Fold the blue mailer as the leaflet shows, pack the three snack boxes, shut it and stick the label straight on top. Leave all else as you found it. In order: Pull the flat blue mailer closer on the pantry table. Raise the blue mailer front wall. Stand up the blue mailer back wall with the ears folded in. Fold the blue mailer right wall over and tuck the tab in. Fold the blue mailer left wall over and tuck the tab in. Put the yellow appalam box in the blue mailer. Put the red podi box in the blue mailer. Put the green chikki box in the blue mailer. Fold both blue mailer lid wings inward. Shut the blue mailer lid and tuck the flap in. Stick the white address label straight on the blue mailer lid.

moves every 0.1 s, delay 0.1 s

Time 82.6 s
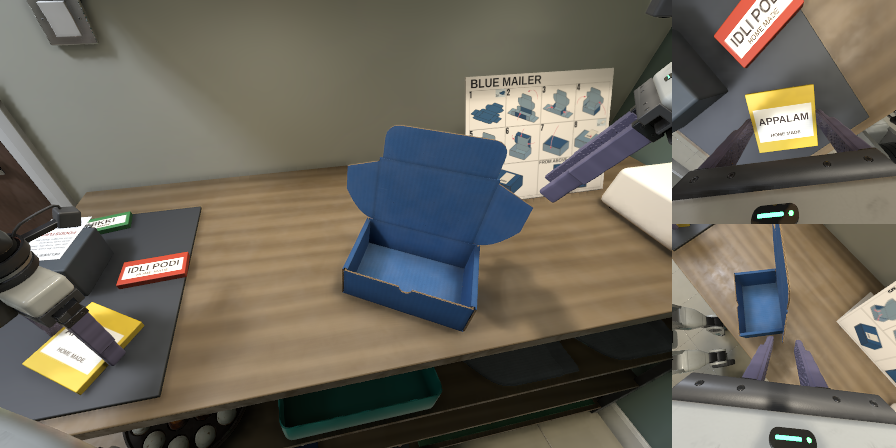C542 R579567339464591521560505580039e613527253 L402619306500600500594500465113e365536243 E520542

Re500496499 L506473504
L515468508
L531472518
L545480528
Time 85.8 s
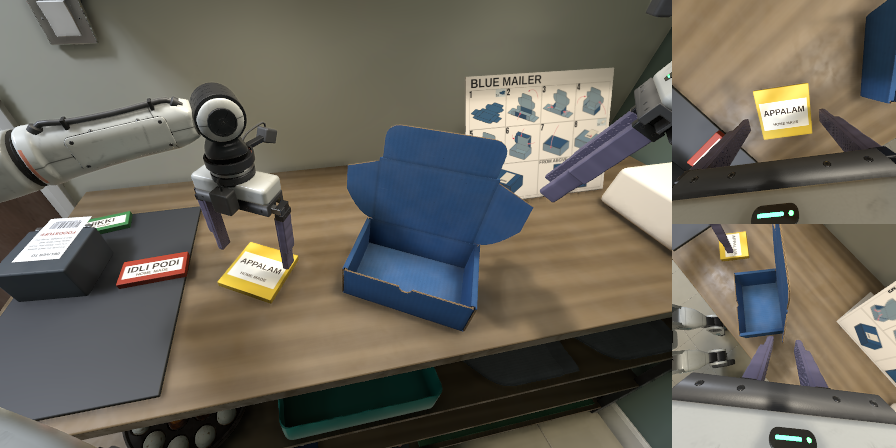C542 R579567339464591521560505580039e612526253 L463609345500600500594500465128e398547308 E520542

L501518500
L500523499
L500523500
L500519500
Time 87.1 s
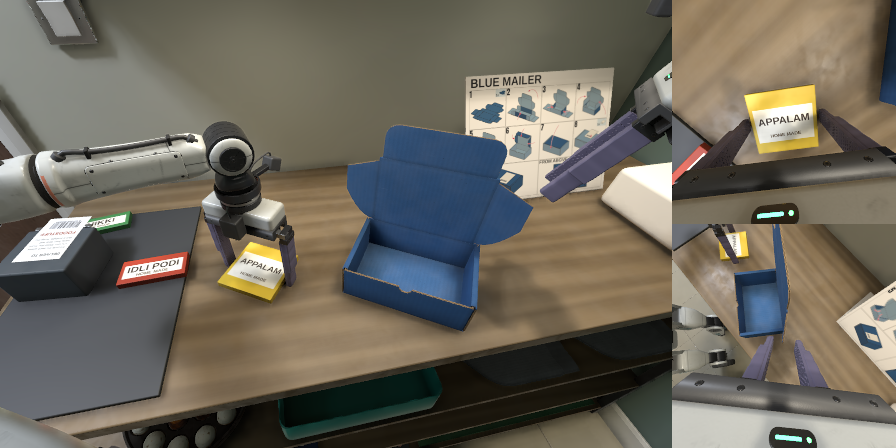C542 R579567339464591521560505580039e612526253 L463622345500600500594500465125e398551307 E520542

L500500500500500500497
hold
L500500500500500500497
hold
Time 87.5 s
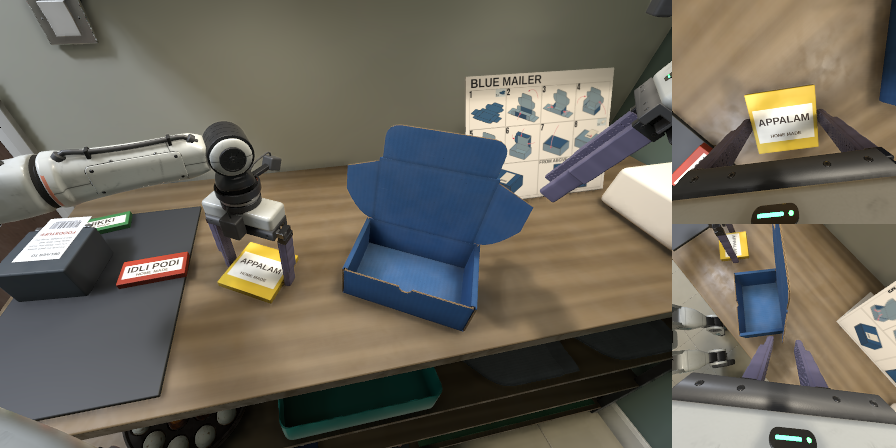C542 R579567339464591521560505580039e612526253 L463622345500600500594500465119e398551308 E520542

L500500500500500500497
hold
L500500500500500500497
hold
L500500500500500500497
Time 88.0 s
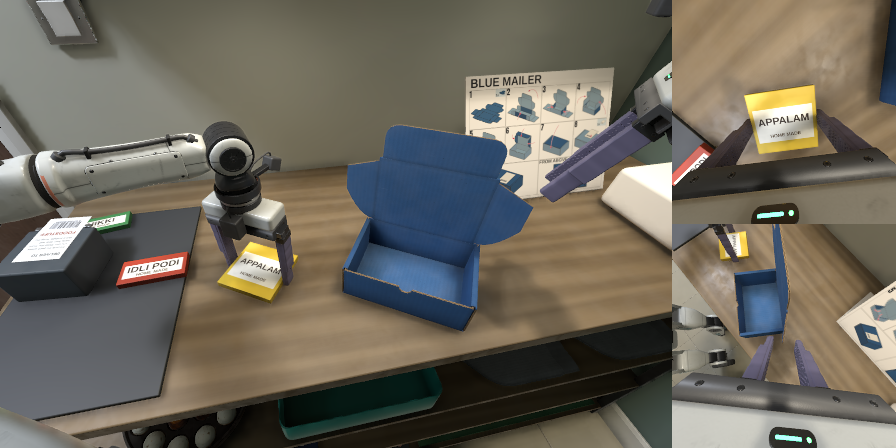C542 R579567339464591521560505580039e612526253 L463622345500600500594500465113e398551308 E520542

hold
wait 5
L500491500
L501481500e501490502
L503468501
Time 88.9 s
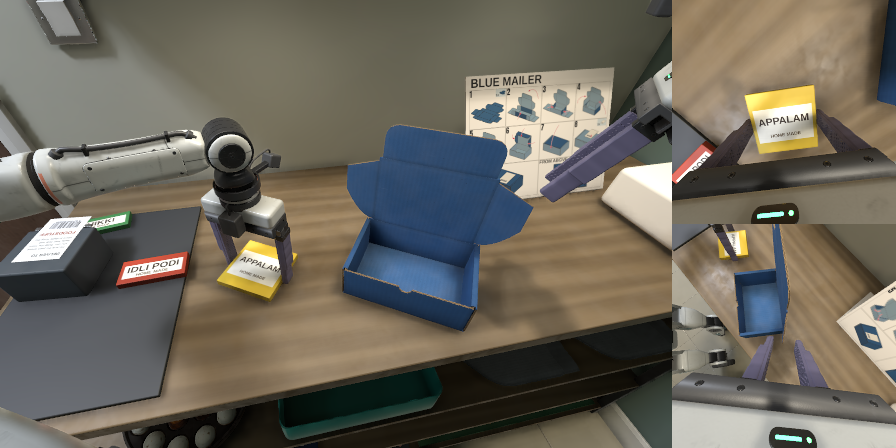C542 R579567339464591521560505580039e612526253 L463619345500600500594500465113e398551307 E520542

L508459503
L525458509500501500500
L543463514
L557478512
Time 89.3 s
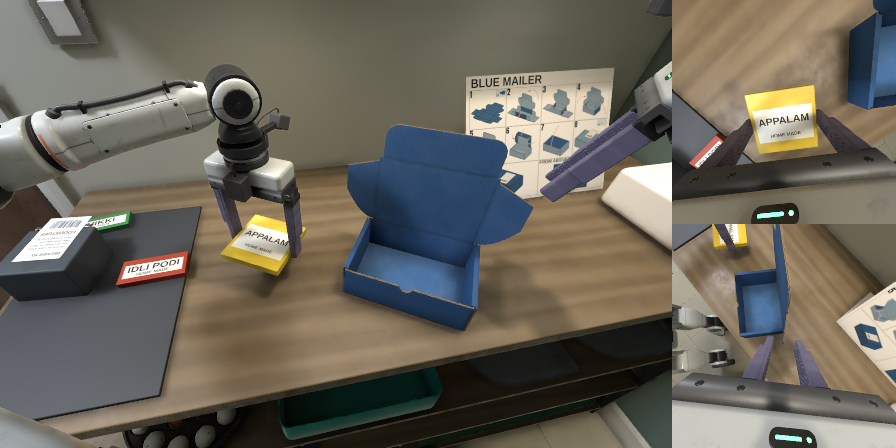C542 R579567339465591521560505580039e613526253 L471602348500600500593500464113e403545311 E520542

L563492506
L565499500e558495517
L566501495e557495511
L563502492e554498506
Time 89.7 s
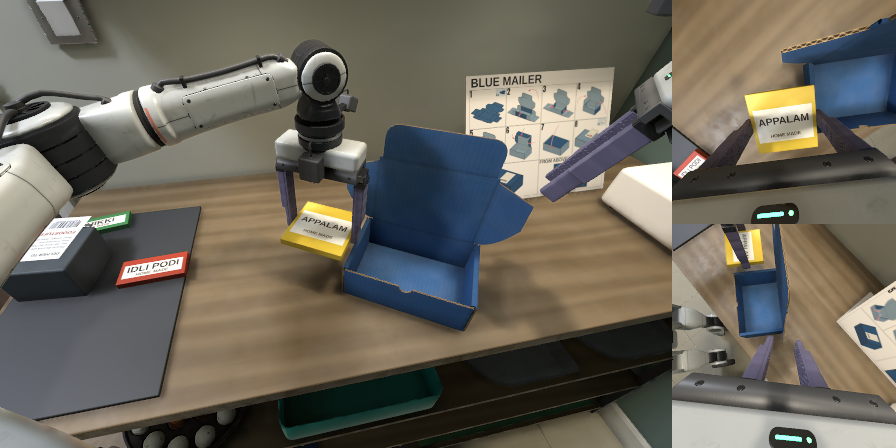C542 R579567339465591521560505580039e612526253 L502598349499600499593500464113e434542322 E520542

L559502491e553499502
L556502489e551499498
L553502487e548499494
L544502487e539499493
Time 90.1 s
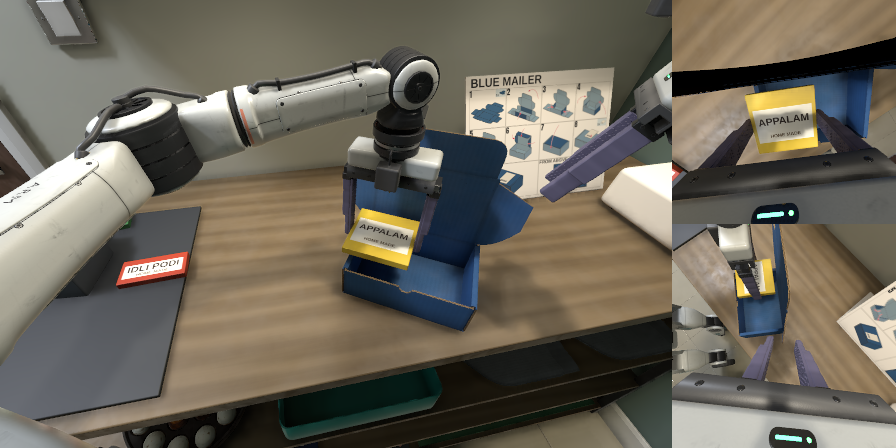C542 R579567339465591521560505580039e612526253 L525599345499600499593500464113e452541322 E520542

L532501488e530499493
L517500493e514499496
hold
hold
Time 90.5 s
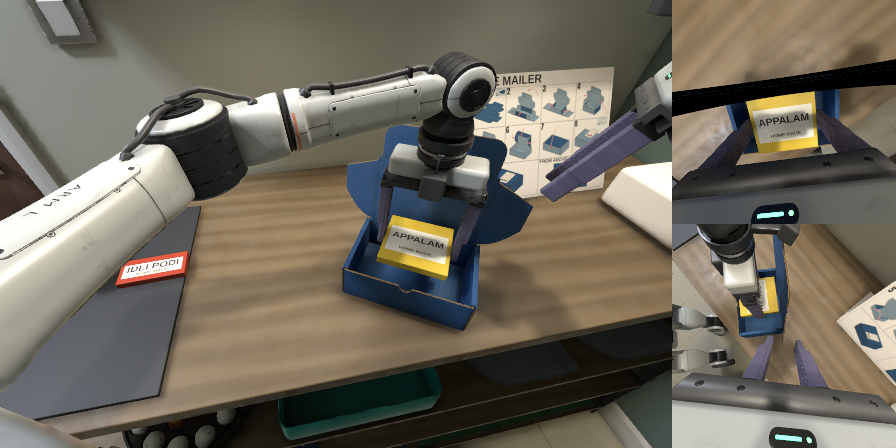C542 R579567339464591521560505580039e612526253 L536599341500600500593500464113e465540319 E520542

hold
L501510500
L501520501
L500529501
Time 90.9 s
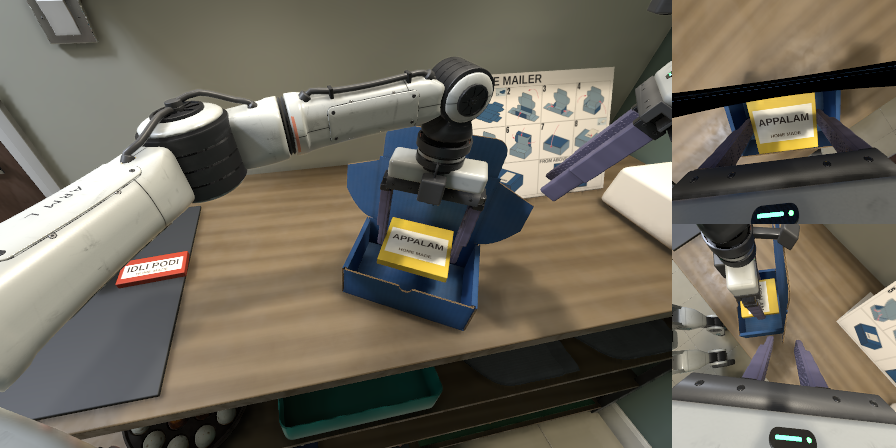C542 R579567339464591521560505580039e612526253 L537602341500600500593500464113e465541319 E520542

L500533500
L500532500
L500526500
L500518500
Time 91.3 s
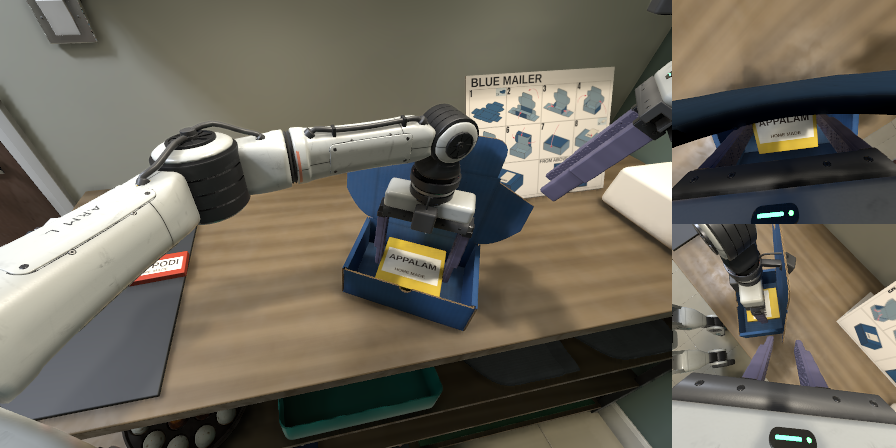C542 R579567339464591521560505580039e612526253 L537617341500600500593500464113e465550318 E520542

L500511500
L500505500
hold
hold
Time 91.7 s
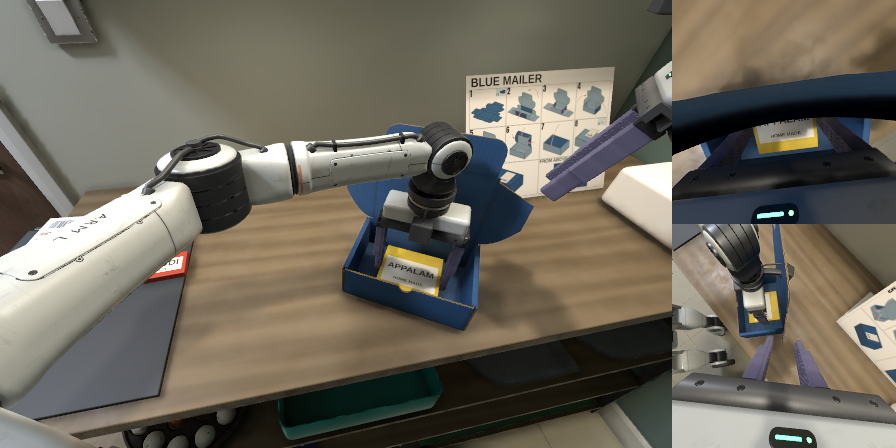C542 R579567339464591521560505580039e612526253 L537620341500600500593500464113e465552318 E520542

L500499500500501500515
hold
L500500500500500500500
hold
hold
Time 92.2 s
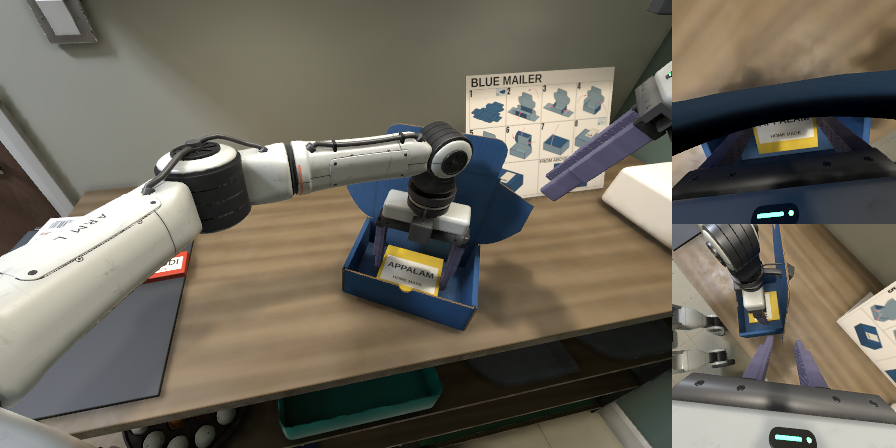C542 R579567339464591521560505580039e612526253 L537620341500600500593500463122e465552318 E520542

hold
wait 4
L500495500
L500487500
L500472499e499483502
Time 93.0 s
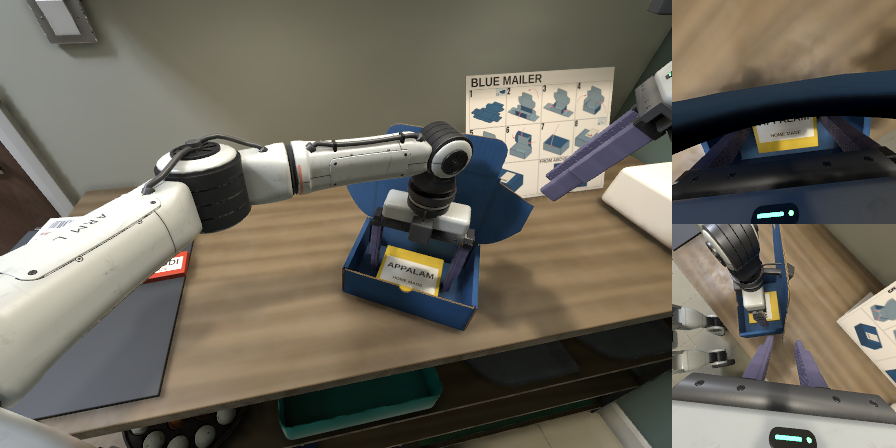C542 R579567339464591521560505580039e612526253 L537619341500600500593500463128e465551318 E520542

L499454498e498474502
L488449501500501500485e490473505
L469460507500503500500
L452475513499505500467
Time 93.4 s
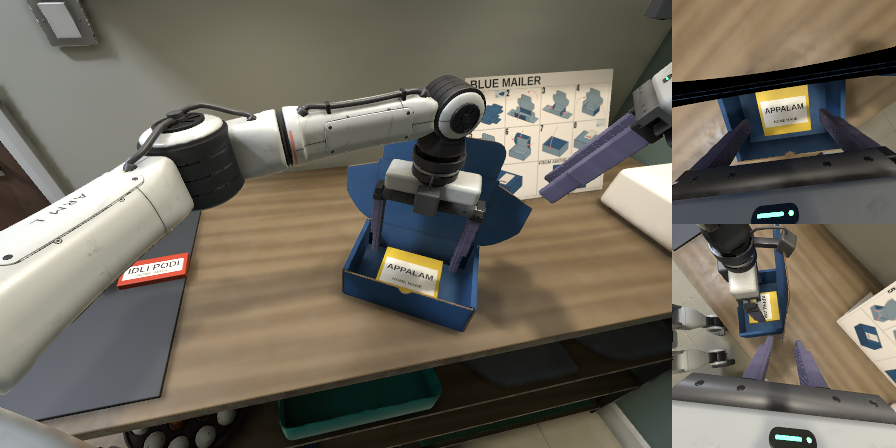C542 R579567339464591521560505580039e612526254 L533600341500600501593500462128e458541321 E520542

L443485517499506500500
L439492516500507501465
L438495514500507501500e448499499
L438496512499508501491e447499494
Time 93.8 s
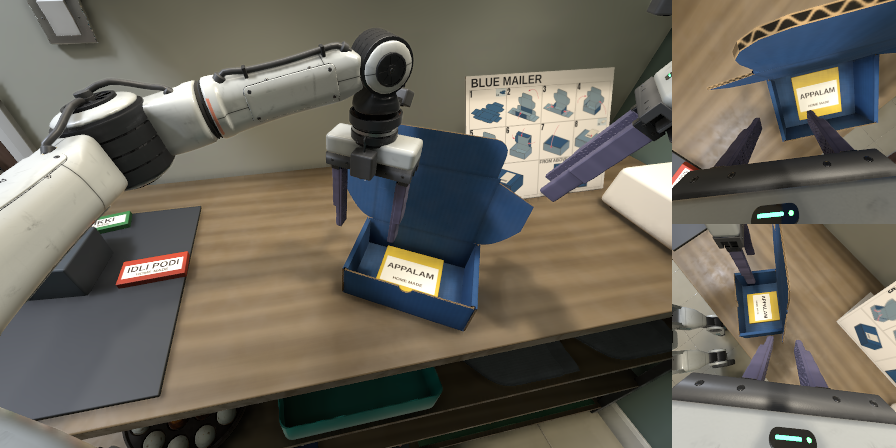C542 R579567339464591521560505580039e612526253 L511594347501600501589500454080e441540322 E520542

L437498509499509501500e448498490
L437500504500510501500
L437500499500513500500
L437503494499516500500
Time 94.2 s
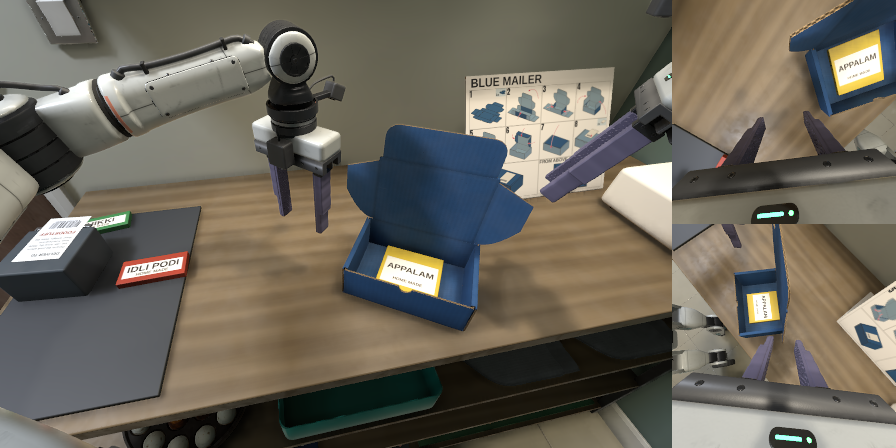C542 R579567339464591521560505580039e612526253 L483593351500600501582500443071e417540318 E520542

L437507493499520501500
L438509493500522501500
L438511492500523501500
L438512492500523501500
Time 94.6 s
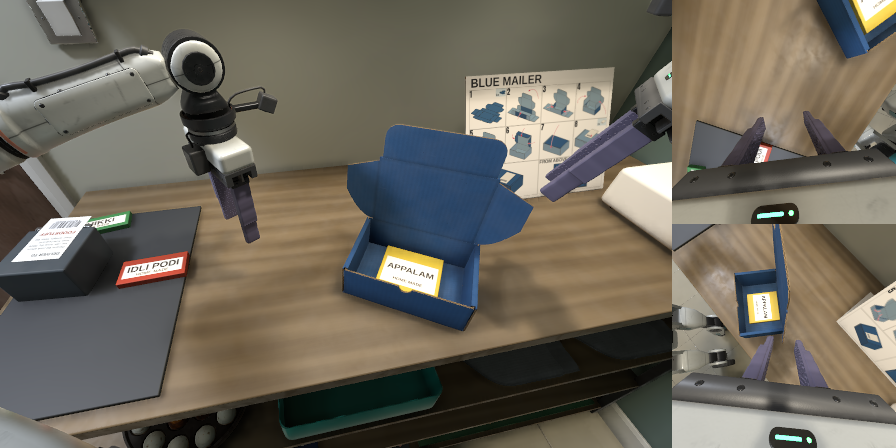C542 R579567339464591521560505580039e612526253 L455596349501600500562500421071e394542305 E520542

L438513493499521501500
L442514493499518500500
L449513494500513500500
L459512495500509501500
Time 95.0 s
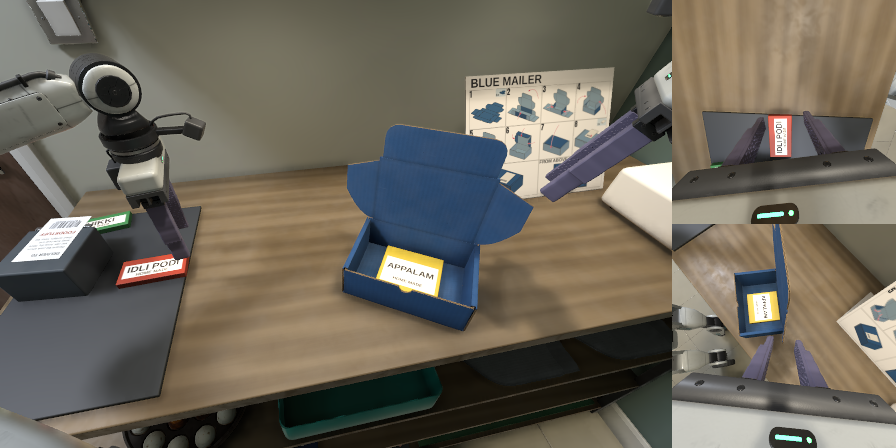C542 R579567339464591521560505580039e612526253 L428601345501600500534499406071e379543289 E520542

L468511496500506501500
L479508497500503501500
L491504499
L498501500500500500500
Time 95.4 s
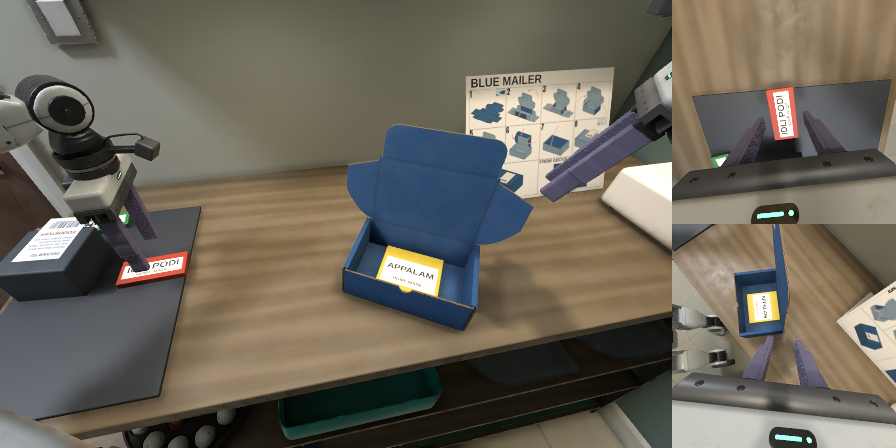C542 R579567339464591521560505580039e612526253 L413606343500600500525500403071e373542280 E520542

hold
hold
L499509501
L498518501
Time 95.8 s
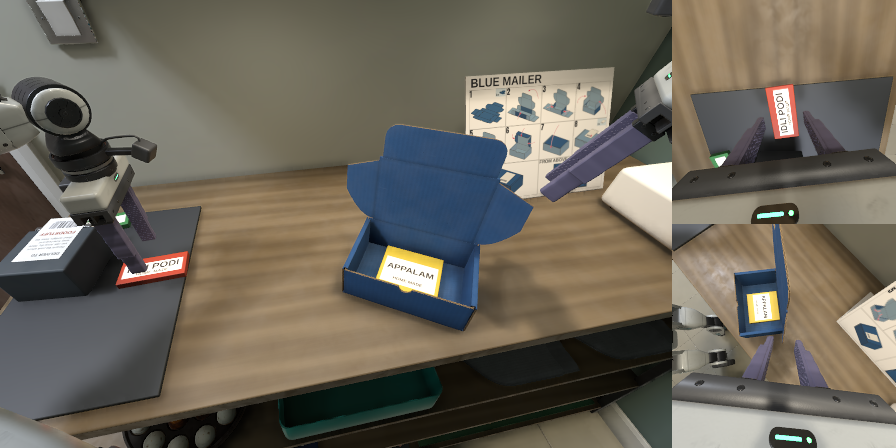C542 R579567339464591521560505580039e612526253 L413607343500600500525500403071e373542280 E520542

L498523501
L499523501
L500519501
L500512500
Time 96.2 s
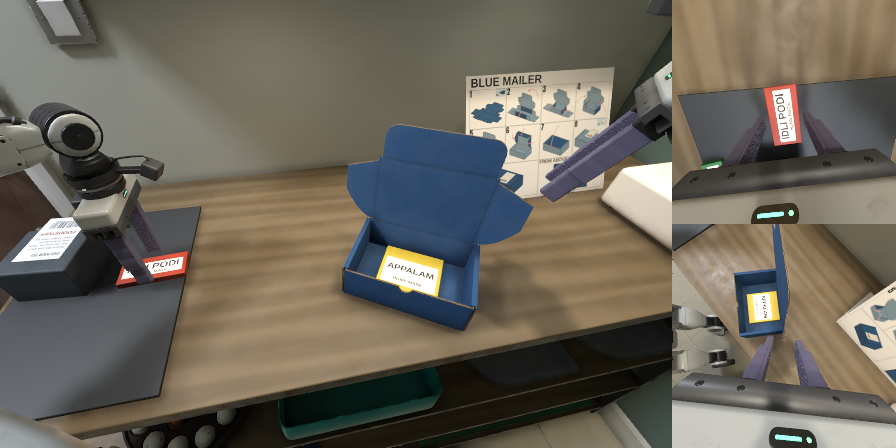C542 R579567339464591521560505580039e612526253 L412616344500600500525500403071e373543280 E520542

L500506499
hold
hold
L500500500500501500497
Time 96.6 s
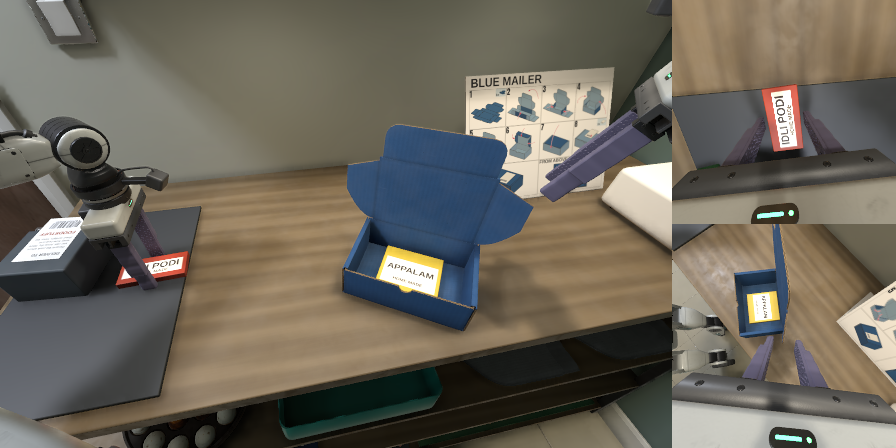C542 R579567339464591521560505580039e612526253 L412619344500600500525500403071e373543280 E520542

hold
hold
hold
hold
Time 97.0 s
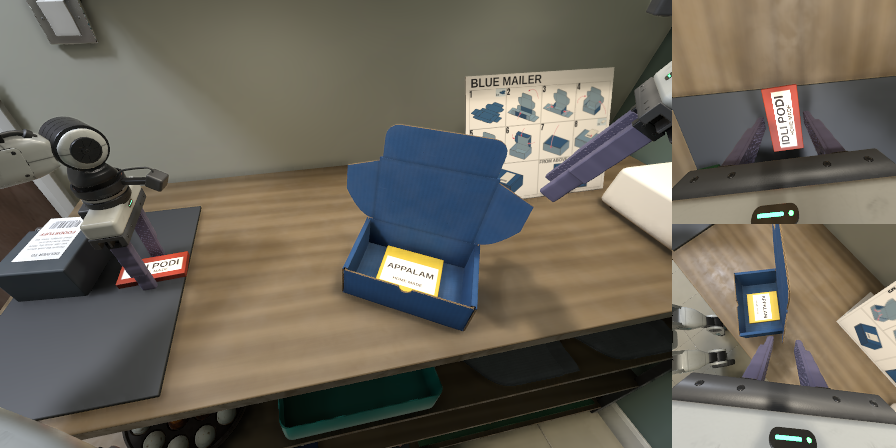C542 R579567339464591521560505580039e612526253 L412619344500600500524500403068e373543280 E520542

L500500500500500500497
hold
L500500500500500500497
hold
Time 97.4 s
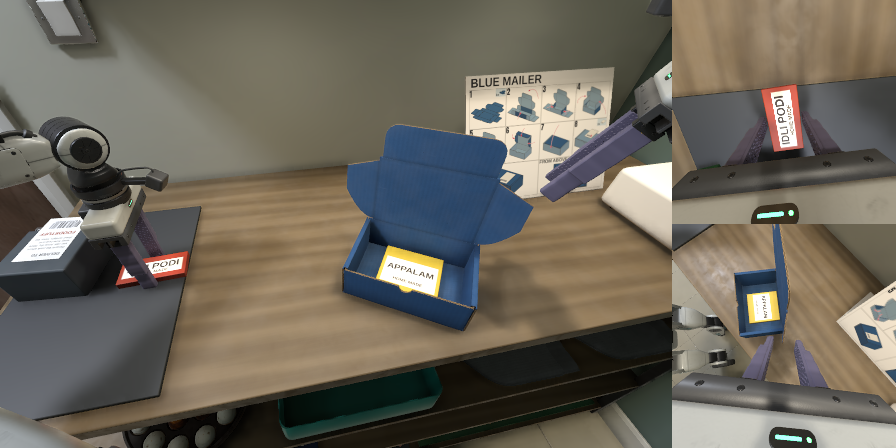C542 R579567339464591521560505580039e612526253 L412619344500600500524500403065e373543280 E520542

L500500500500500500497
hold
L500500500500500500497
hold
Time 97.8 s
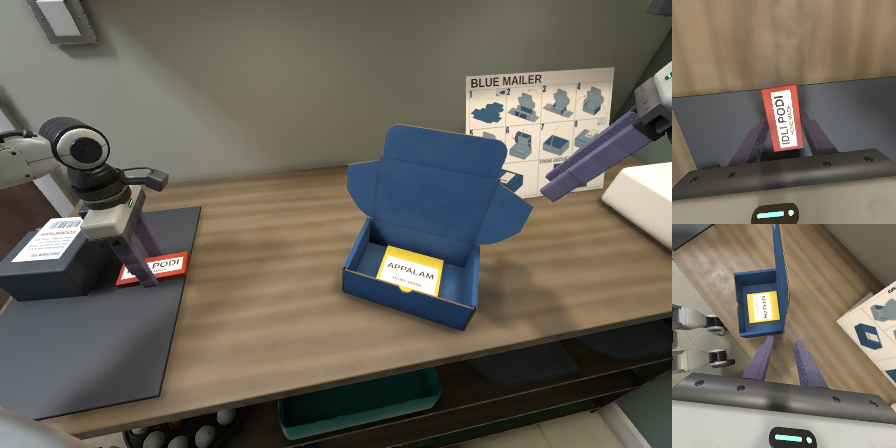C542 R579567339464591521560505580039e612526253 L412619344500600500524500403059e373543280 E520542

L500500500500500500497
hold
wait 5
L500491500
L502481501
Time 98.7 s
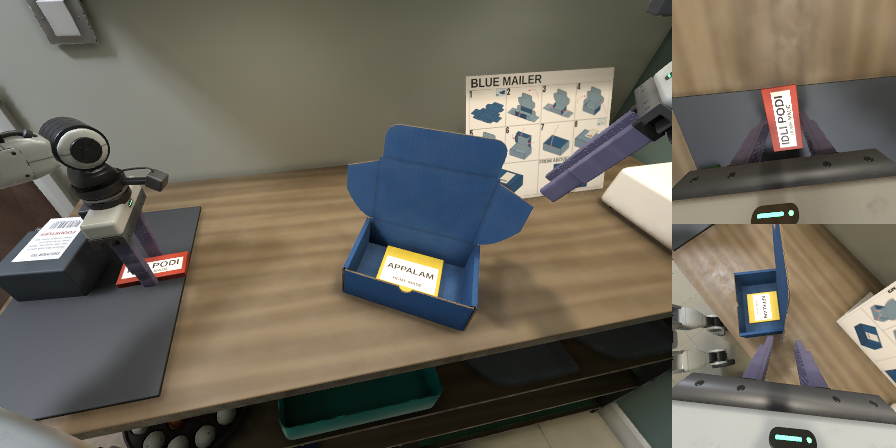C542 R579567339464591521560505580039e612526253 L412618344500600500524500403057e373543280 E520542

L509471501500504500500
L519465502500509500500
L538470504500514500500e512498523
L555479506500517500500e521498535
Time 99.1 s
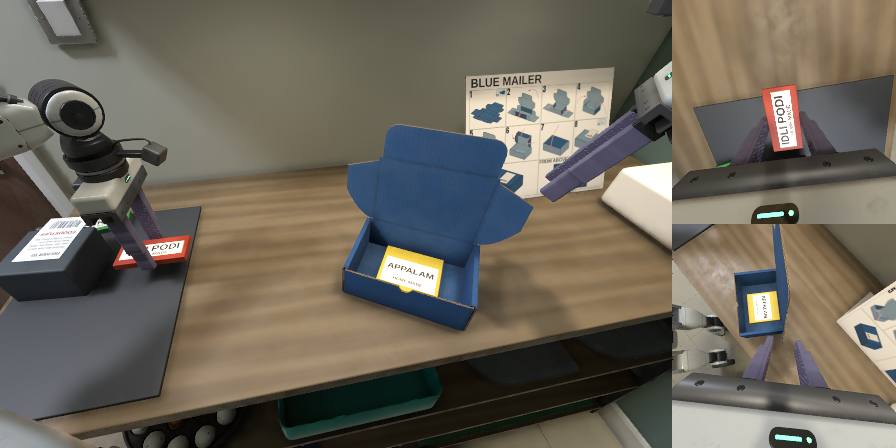C542 R579567339464591521560505580039e613526253 L421605345500600500511500401057e376543285 E520542

L564486507500517500500
L566490507500515500500
L566493507500514500500
L566495507500513500500
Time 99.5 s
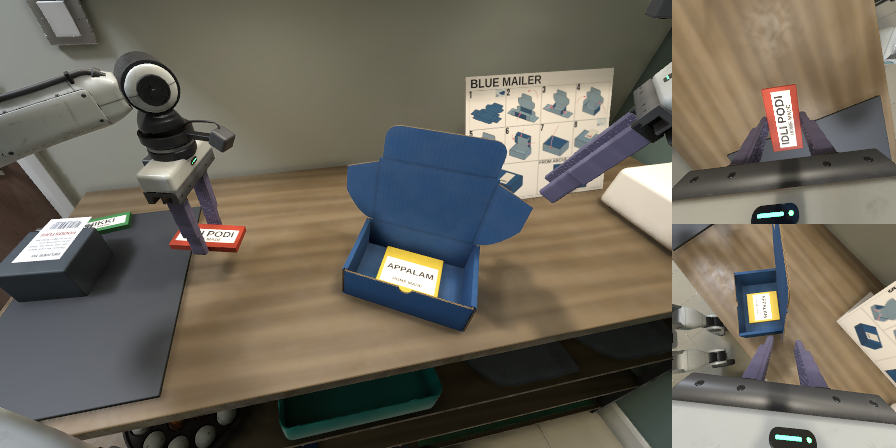C542 R579567339465591521560505580039e613526253 L450600348499600500487500401057e391544303 E520542

L566496506500511499500e546497534
L566497505500509499500
L566498503501508500500
L566500499501507500500
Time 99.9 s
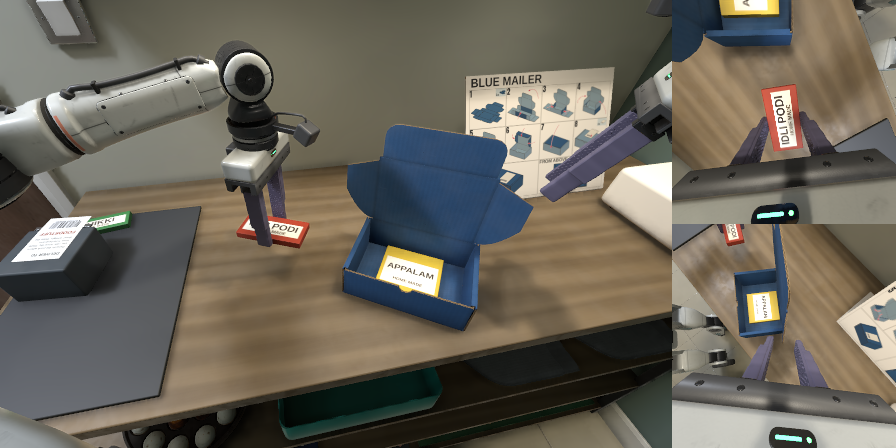C542 R579567339465591521560505580039e612526253 L476598350499600499474499404057e408542314 E520542

L566500493500506499500
L565501489500505499500e552498511
L562501487501504499500e552497507
L559501487e551497503
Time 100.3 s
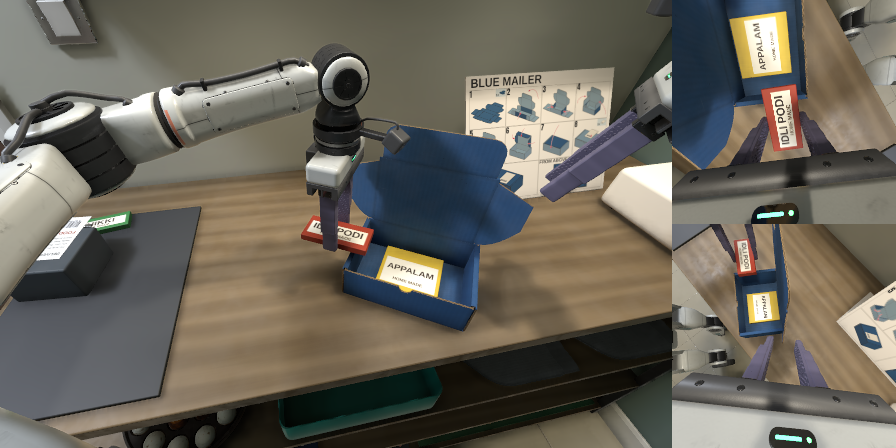C542 R579567339465591521560505580039e612526253 L508599345499600500465499406057e438542322 E520542

L556501487500501499500
L553501487
L544502487
L533502489
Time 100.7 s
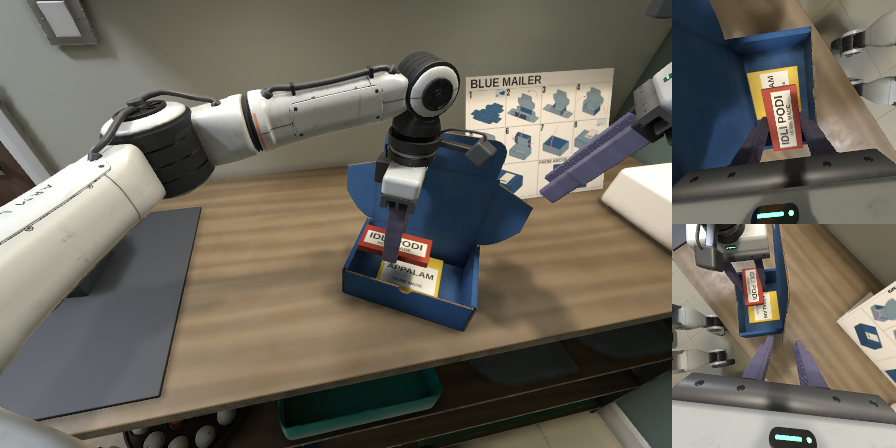C542 R579567339464591521560505580039e612526253 L531600340499600499464499407057e459542320 E520542

L517501494
L505500499
hold
hold
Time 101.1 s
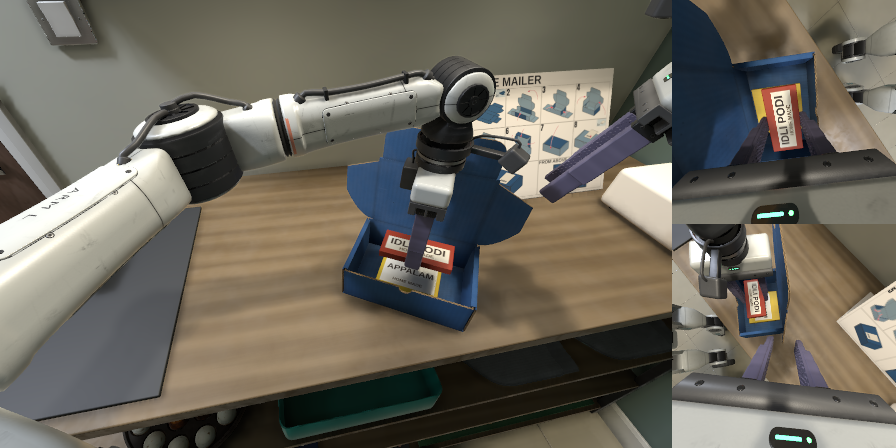C542 R579567339464591521560505580039e613526253 L536600338500600500464500407057e464542319 E520542

L500508500
L499517501
L499525501
L500529500
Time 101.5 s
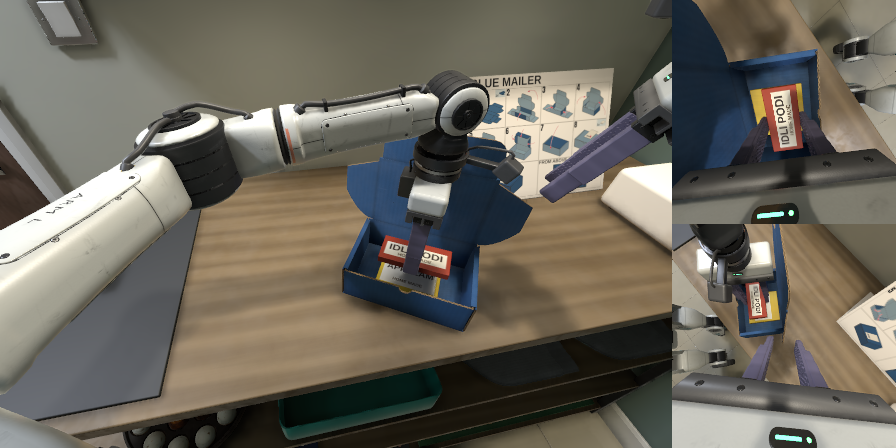C542 R579567339464591521560505580039e613526253 L535607338500600500464500407057e463546319 E520542

L500527500e500509500
L500521500e500505500
L500513500e500505500
L500509500e499507499
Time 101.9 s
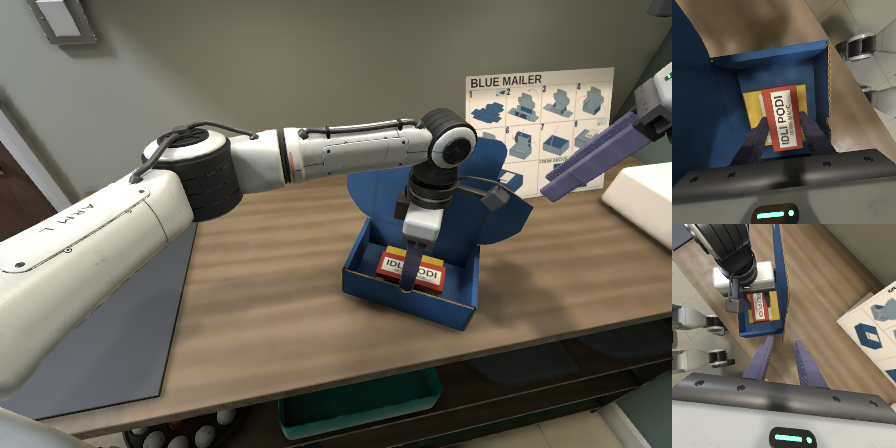C542 R579567339464591521560505580039e612526253 L535616338500600500464500407057e463549319 E520542

L500504500e501502500
hold
hold
hold
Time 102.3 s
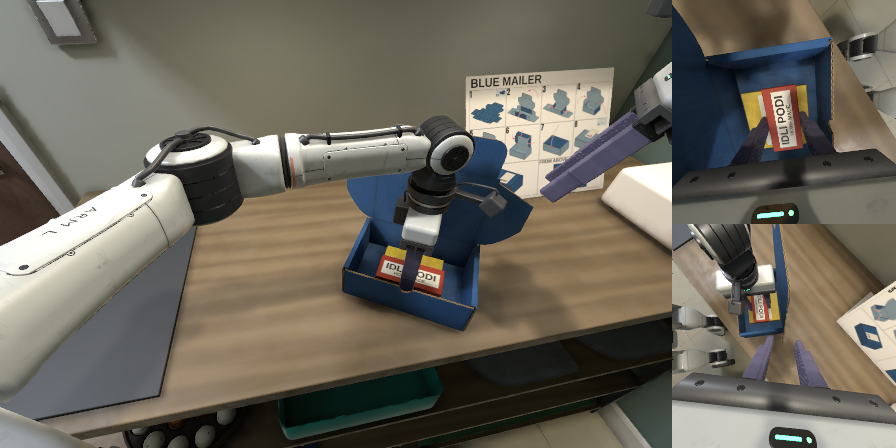C542 R579567339464591521560505580039e612526253 L535617338500600500464500407057e463550319 E520542

L500500500500501500514
hold
hold
hold
hold
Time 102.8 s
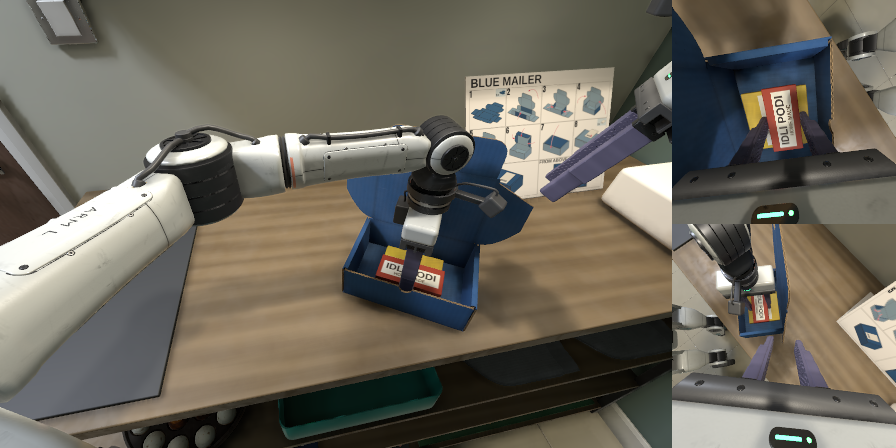C542 R579567339464591521560505580039e612526253 L535617338500600500463500407069e463550319 E520542

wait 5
L500499500
L500492500
L499480500
L496461499
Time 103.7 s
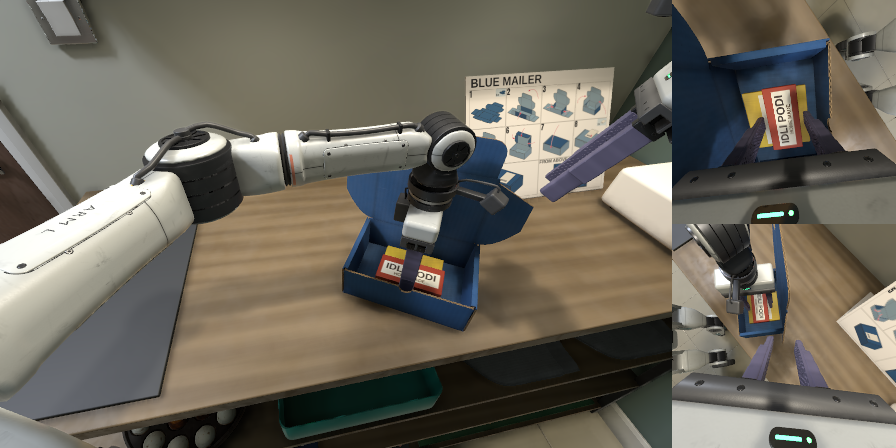C542 R579567339464591521560505580039e612526253 L535613338500600500463500407071e463548319 E520542

L489449499500499500497
L468458505500497501500
L446476513500495502500
L436488517499494502500e447495505
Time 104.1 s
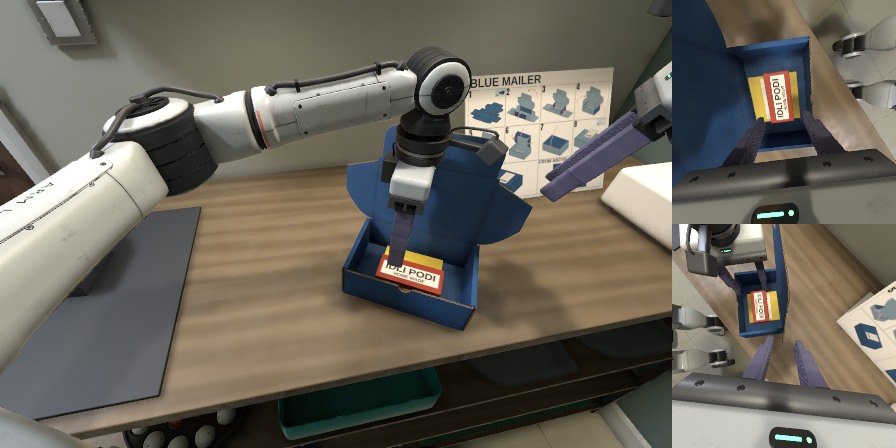C542 R579567339464591521560505580039e612526254 L525596340499600501466500406070e456541321 E520542

L434493518499494502496e447495501
L434496517499493503500
L435497517499493503500
L435498517500493503500
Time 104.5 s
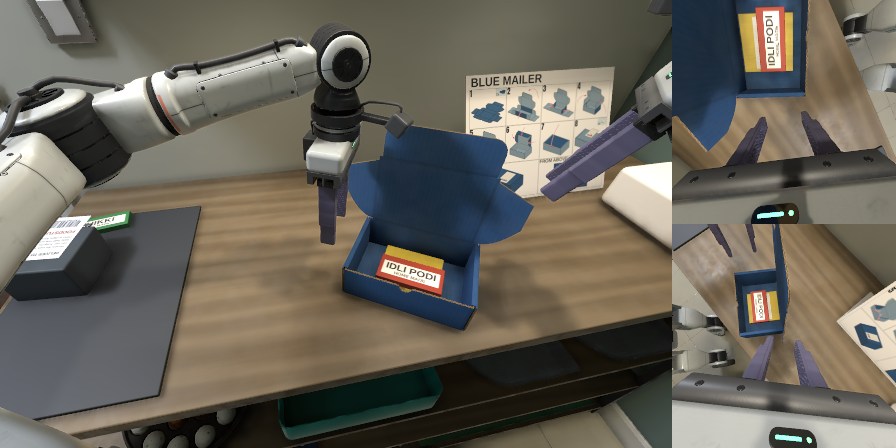C542 R579567339464591521560505580039e612526253 L496593348497600500476499403064e432539321 E520542

L434500517500492503500
L434501517500491503500e460498486
L435502517500490504500e463497484
L435504516500490504500
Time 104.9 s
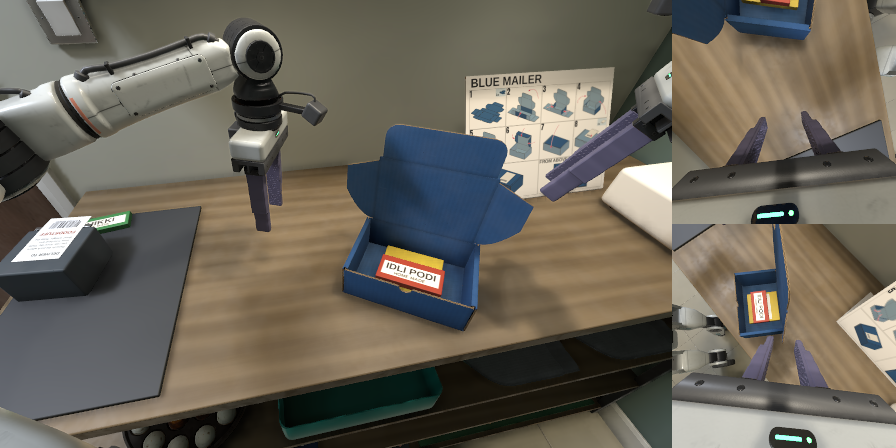C542 R579567339464591521560505580039e612526253 L467593355493600499489499401064e412540316 E520542

L435505516500489504500
L434506516500488504500
L435507515500488504500
L435507516500488504500
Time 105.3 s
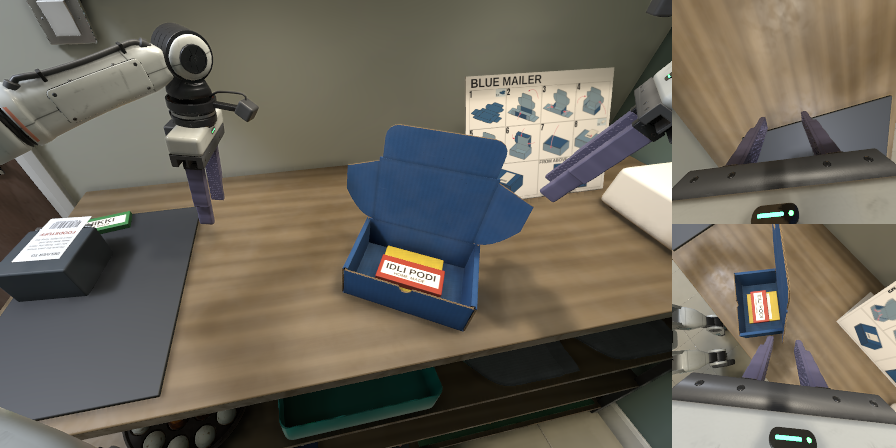C542 R579567339464591521560505580039e612526253 L438596362488599497506498400064e399541309 E520542

L435507516500488504500e487499491
L435508516500489504500e490498493
L436509515501490504500e492500494
L441510514501492503500e496502497
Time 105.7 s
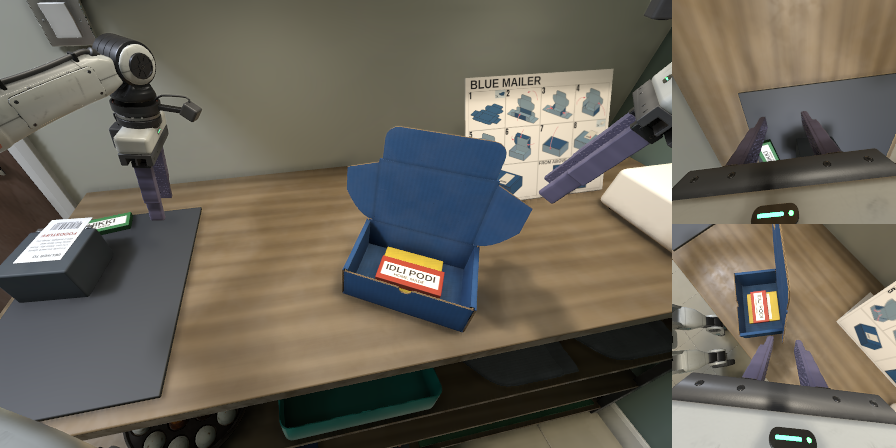C542 R579568339464591521560505580039e613526253 L409600369484599494524498403064e393541304 E520542

L445509514501494503500e501501501
L450509514501495503500e505501505
L454509512501496502500e509501508
L462508511500497502500e513500510
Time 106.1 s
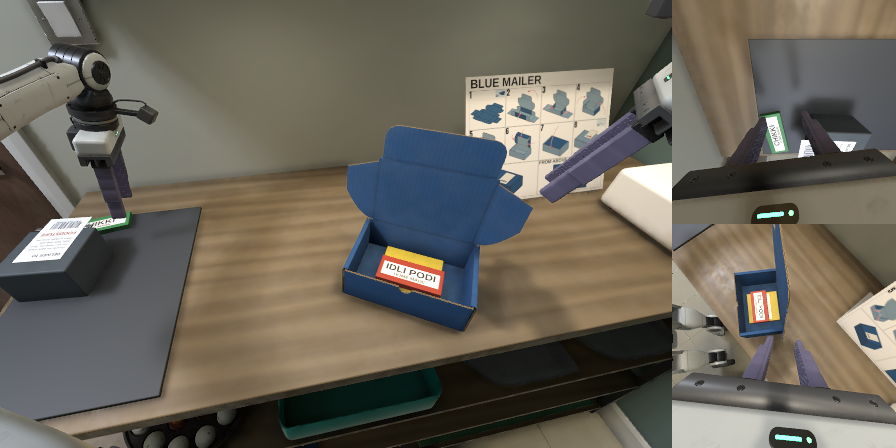C542 R579567339464591521560505580039e613526253 L385604375482598493533499406064e393542304 E520542

L472507509501498501500
L486504506501499501500
hold
hold
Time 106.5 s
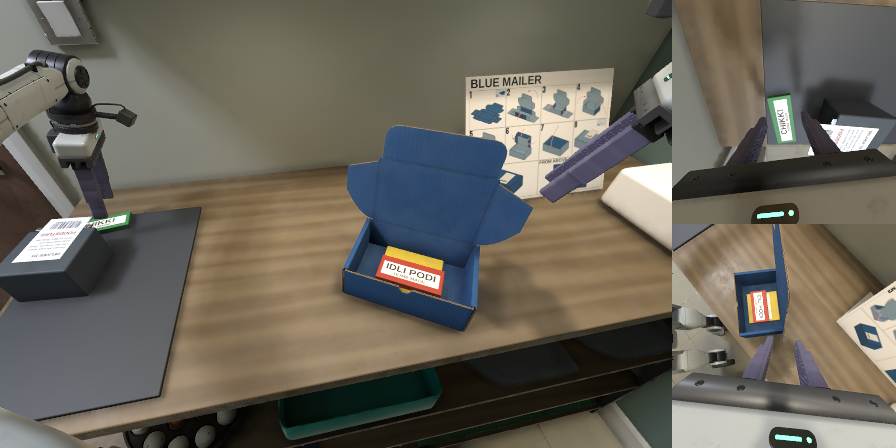C542 R579567339464591521560505580039e613526253 L375606377481598492536499407064e398542308 E520542

hold
L499509502
L499519504
L500524504
